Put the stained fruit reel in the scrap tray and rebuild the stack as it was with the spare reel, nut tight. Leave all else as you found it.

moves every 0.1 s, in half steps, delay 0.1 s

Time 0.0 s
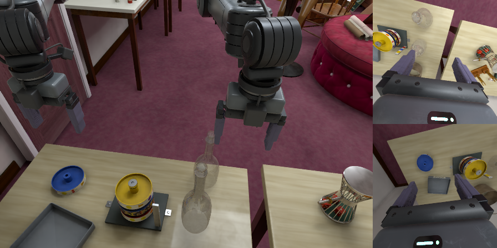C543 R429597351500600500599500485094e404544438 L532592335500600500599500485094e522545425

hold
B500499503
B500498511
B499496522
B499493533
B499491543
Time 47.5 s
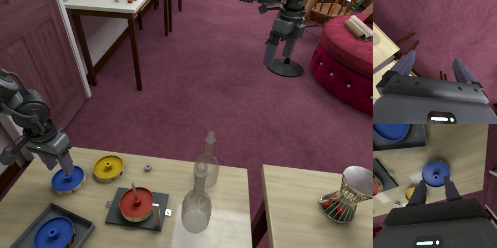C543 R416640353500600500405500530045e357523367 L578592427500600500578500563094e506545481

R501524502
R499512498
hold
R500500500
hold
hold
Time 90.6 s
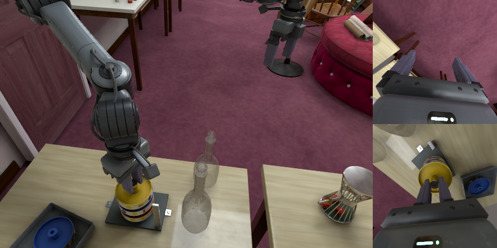C543 R470628332500600500442500418022e420542398 L578592427500600500578500563094e506545481

hold
R500500500500502500483
R500500500500504500500
R500500500500512500500
R500500500500548500500e511496502
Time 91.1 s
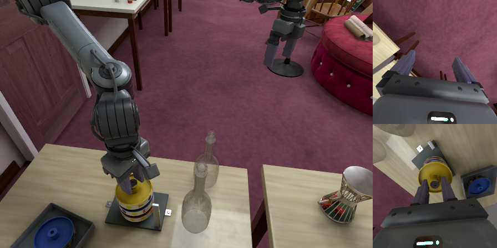C543 R470628332500600500441500419032e421542398 L578592427500600500578500563094e506545481

R502498499500586500500
R502498499500602500500e531488502
R502500499498596501500e517492500
R500500500500560503500
hold
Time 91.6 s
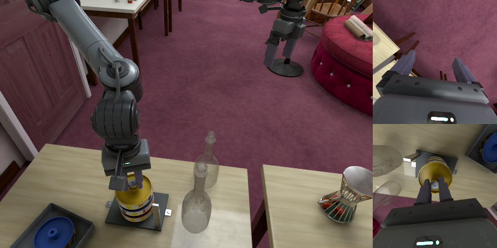C543 R470628332500600500402500483022e426540399 L578592427500600500578500563094e506545481

R501500502500504500500
hold
R500500500500502500510
R500500500500500500508
R500500500500490500500
R500500500500452500500e494504502
R500500500500414500500
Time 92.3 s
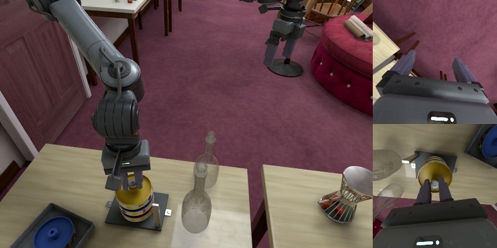C543 R470628332499600500401499483029e426539399 L578592427500600500578500563094e506545481

R500500500502396499500
R497500500502394499500
R500500500500394500500
R500500500499394498500
R500500500502394499500
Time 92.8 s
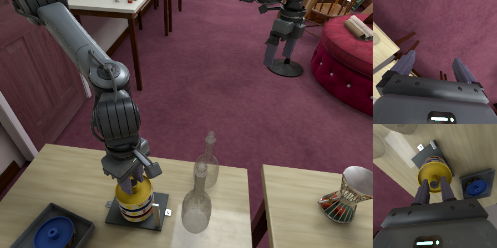C543 R470628332499600500456500410030e418542397 L578592427500600500578500563094e506545481

R500500500500402500482
R502498499499442498500
R500500500502492499500
R500500500502546499500
R500500500500590500500
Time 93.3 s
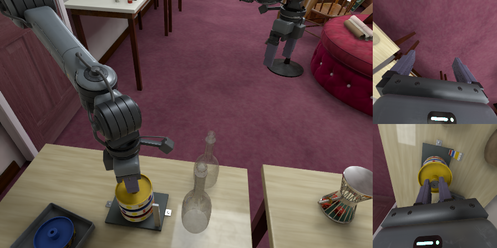C543 R470628332500600500520500402022e413543395 L578592427500600500578500563094e506545481

R500500500500608500500e528494512
R502500499500610500500
R500500500500610500500
R500500500500610500500e539488507
R500500500501608502500e526490502
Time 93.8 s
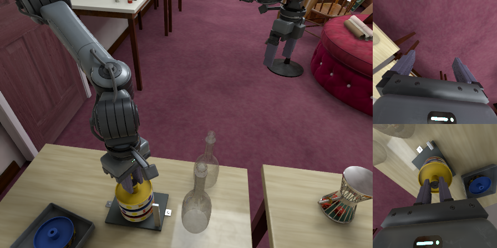C543 R470628332501600500432500427022e422541399 L578592427500600500578500563094e506545481

R498500501501602502500e517494500
R498500501500562500500
R500500500500522500500
hold
hold
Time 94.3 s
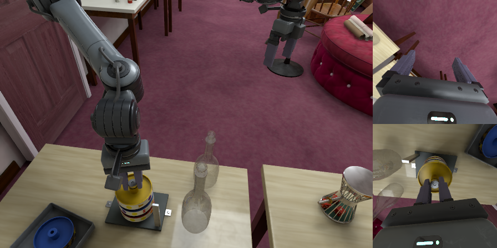C543 R470628332500600500401500485022e426540399 L578592427500600500578500563094e506545481

R500500500500504500523
hold
hold
R500500500500502500500
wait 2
R500498500500500500535
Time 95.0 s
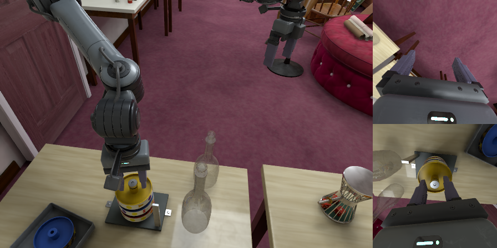C543 R470628332500600500401500487045e426540399 L578592427500600500578500563094e506545481

R500490500500498500500
R499480498500492500500
R499462498500484500500
R500446500500478500500e488504501
R501438502500476500500e492500496
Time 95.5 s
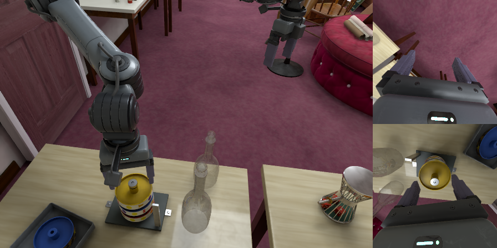C543 R470623331500600500402500480080e424541400 L578592427500600500578500563094e506545481

R503440500500478500500e488502486
R500456500501484502500e487502485
R500474500501490502500
R500488500
R500496500500498500500
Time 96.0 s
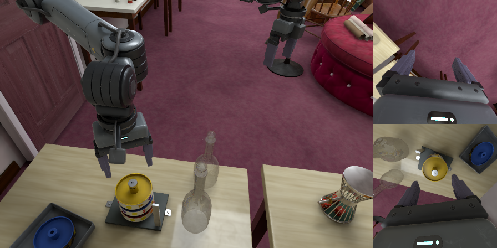C543 R470609332500600500407500464080e421541397 L578592427500600500578500563094e506545481

hold
hold
hold
hold
hold
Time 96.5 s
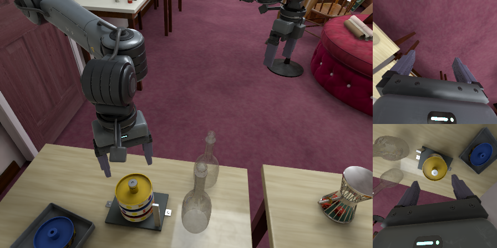C543 R470609332500600500407500463080e421541397 L578592427500600500578500563094e506545481

hold
hold
hold
hold
hold
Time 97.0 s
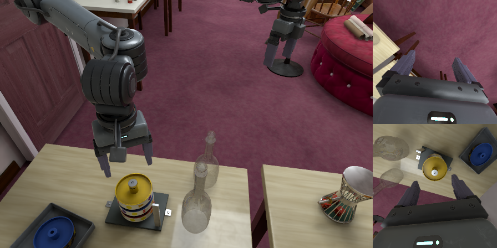C543 R470609332500600500407500463080e421541397 L578592427500600500578500563094e506545481

done
